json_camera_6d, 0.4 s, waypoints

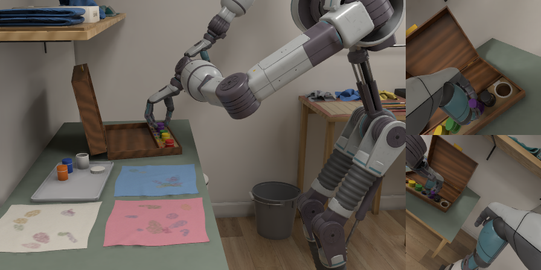R -33 -285 2146, 1 96 29, -98 6 -18, 62, tips 21 2 153, 21 114 155, 8 55 93. L -177 -52 1887, 0 96 28, 99 -4 14, 23, tips 21 -35 154, 30 -78 155, 6 -79 155. Base. Camera 553, 0 -96 -29
{"right": {"position": [-0.033, -0.285, 2.146], "rotation": [0.193, 0.281, -0.940, -0.981, 0.062, -0.182], "gripper": 0.062, "thumb": [0.021, 0.002, 0.153], "index": [0.021, 0.114, 0.155], "middle": [0.008, 0.055, 0.093]}, "left": {"position": [-0.177, -0.052, 1.887], "rotation": [-0.144, -0.278, 0.950, 0.990, -0.036, 0.140], "gripper": 0.023, "thumb": [0.021, -0.035, 0.154], "index": [0.030, -0.078, 0.155], "middle": [0.006, -0.079, 0.155]}, "base": [0.000, 0.000, 0.000]}

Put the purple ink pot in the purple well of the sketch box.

{"right": {"position": [-0.033, -0.285, 2.146], "rotation": [0.193, 0.280, -0.940, -0.981, 0.062, -0.182], "gripper": 0.062, "thumb": [0.021, 0.001, 0.153], "index": [0.021, 0.114, 0.155], "middle": [0.008, 0.055, 0.093]}, "left": {"position": [-0.177, -0.041, 1.890], "rotation": [-0.144, -0.278, 0.950, 0.990, -0.036, 0.140], "gripper": 0.008, "thumb": [0.022, -0.047, 0.151], "index": [0.029, -0.071, 0.153], "middle": [0.006, -0.074, 0.154]}, "base": [0.000, 0.000, 0.000]}
